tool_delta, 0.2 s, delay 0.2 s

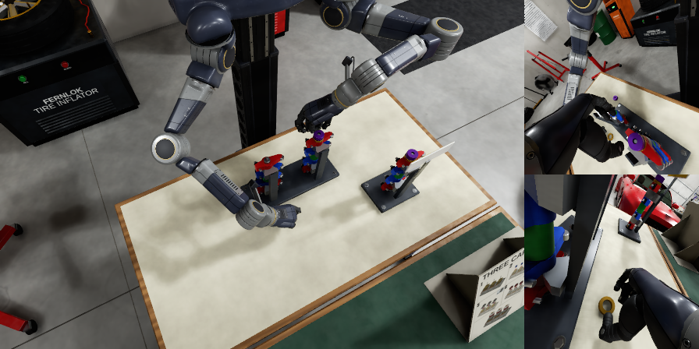R 49 1073 438, -4 99 17, 98 0 22, 27, tips 16 18 106, 16 77 108, 6 43 74, -10 41 66, -21 39 60. L 142 797 622, 1 100 0, 100 -1 6, 49, tips 14 -15 124, 24 -79 125, 6 -78 125, -10 -40 66, -21 -39 60. Base. Camera 1094, -2 87 50, 100 2 0

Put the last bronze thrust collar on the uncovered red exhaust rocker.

R497500510500500500499t500500500i500500500m500500500r500500500l500500500 L500500500500500500499t500500500i500500500m500500500r500500500l500500500 B500500500
